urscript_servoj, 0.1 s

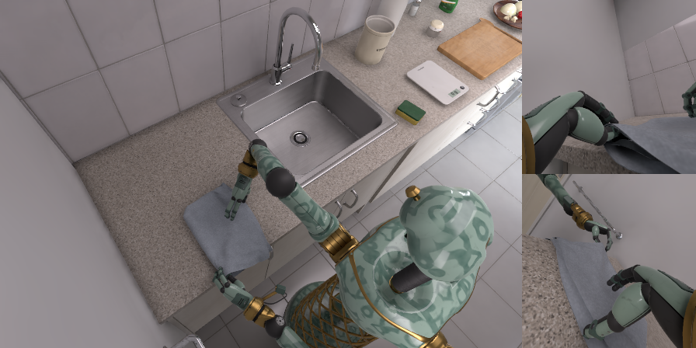R joints 152 37 -92 94 -111 100 32, 212 -447 935, 27 13 -95, 86 41 30, 70, tips 13 -2 105, 18 81 105, 3 81 106. L joints 68 -16 93 65 -55 10 -23, 359 -308 943, -8 -91 -41, -62 37 -69, 0, tips 13 -34 104, 17 -46 105, 3 -44 105. Torso joints 594. Camera 453 -81 1867, -35 -39 -85, -80 60 5
servoj([2.6540, 0.6535, -1.6086, 1.6432, -1.9418, 1.7533, 0.5650]) # right
rq_move(34) # right
set_thumb([0.013, -0.002, 0.105]) # right
set_index([0.018, 0.081, 0.105]) # right
set_middle([0.003, 0.081, 0.106]) # right
servoj([1.1816, -0.2874, 1.6314, 1.1386, -0.9525, 0.1824, -0.4014]) # left
rq_move(255) # left
set_thumb([0.013, -0.034, 0.104]) # left
set_index([0.017, -0.046, 0.105]) # left
set_middle([0.003, -0.044, 0.105]) # left
set_torso([0.594])

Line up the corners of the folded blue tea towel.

servoj([2.6553, 0.6599, -1.6063, 1.6428, -1.9405, 1.7526, 0.5628]) # right
rq_move(32) # right
set_thumb([0.013, -0.003, 0.105]) # right
set_index([0.018, 0.080, 0.105]) # right
servoj([1.1714, -0.2948, 1.6471, 1.1090, -0.8954, 0.1663, -0.3519]) # left
set_thumb([0.014, -0.035, 0.103]) # left
set_index([0.017, -0.045, 0.105]) # left
set_middle([0.004, -0.044, 0.105]) # left
